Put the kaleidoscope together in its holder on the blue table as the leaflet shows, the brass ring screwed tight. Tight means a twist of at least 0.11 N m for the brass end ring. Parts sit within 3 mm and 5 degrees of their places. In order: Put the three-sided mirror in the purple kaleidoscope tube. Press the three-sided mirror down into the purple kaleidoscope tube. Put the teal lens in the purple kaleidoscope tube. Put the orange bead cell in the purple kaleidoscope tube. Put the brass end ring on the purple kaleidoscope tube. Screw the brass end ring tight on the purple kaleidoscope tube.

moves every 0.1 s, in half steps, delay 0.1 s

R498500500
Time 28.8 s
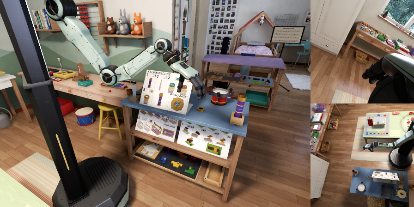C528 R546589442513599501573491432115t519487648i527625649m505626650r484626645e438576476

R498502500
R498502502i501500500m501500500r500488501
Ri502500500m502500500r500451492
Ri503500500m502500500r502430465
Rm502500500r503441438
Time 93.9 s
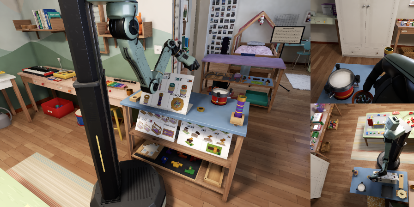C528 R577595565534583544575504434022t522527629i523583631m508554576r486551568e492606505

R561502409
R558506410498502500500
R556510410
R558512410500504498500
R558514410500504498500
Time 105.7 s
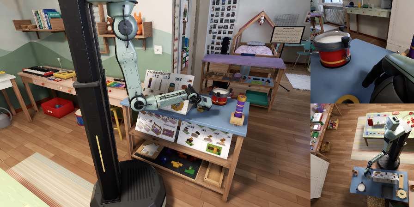C528 R590658529504581558600498496051t520509649i520604650m508552589r487548580e472616472

R501518535498502500500t500505500i500496500
R500524537t500505500
R498528528t500505500i500496500
R499526516t500504500i500496500
R499520504t500504500i500496500
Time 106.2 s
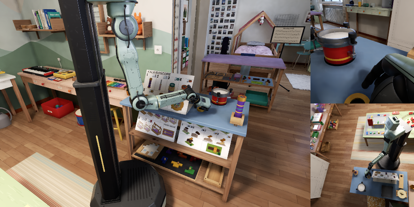C528 R590663536504582557600499495043t520514649i520600650m508552589r487548580e474616473

R498514500t500504500i500495500
Rt500504500i500495500
Rt500504500i500495500
Ri500495500
R498502500t500501500i500497500r500500499
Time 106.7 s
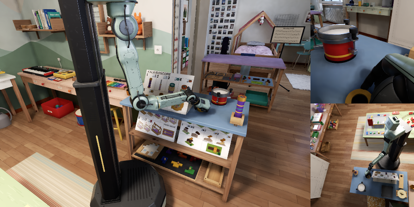C528 R590666536504582557600498495034t520519649i520592650m508552589r487548580e475616473

Rt500507499i501492499m500500498r500500497
Rt500513498i501487498m500500496r500500496
Rt500515498i502485498r500500496
Rt500517497i502484497m500500496r500500496
R498502500m500500496r500500497
Rm500500496r500500497
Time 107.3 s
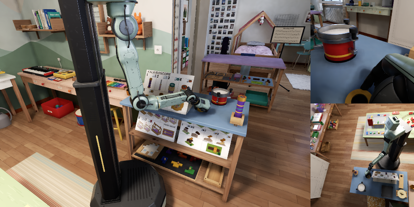C528 R590666536504582557600498495032t520520648i520591650m508552584r487549574e475616473

Rt500516498m500500496r500501497
R498494500
R498482500m500500496r500501497
R498468500
R498462500m500501497r500501497
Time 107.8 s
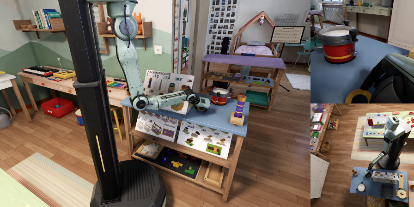C528 R590662536504582557600498495032t519520649i520590650m508552577r487550570e474616473

R500454498
R503444495500502500500
R512438482500506500500m500501500r500501499
R522440464500512500500
R534444448500520500500
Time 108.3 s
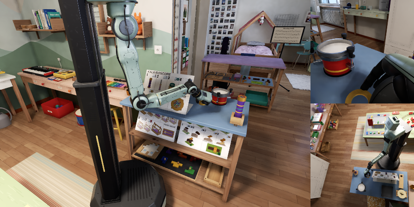C528 R592648533507582557600498491033t519520649i520590650m508554576r486551567e475616473

R541446435500526500500
R544446430500528500500
R542442429500528500500
R542442429500530500500
R542442429498530500500
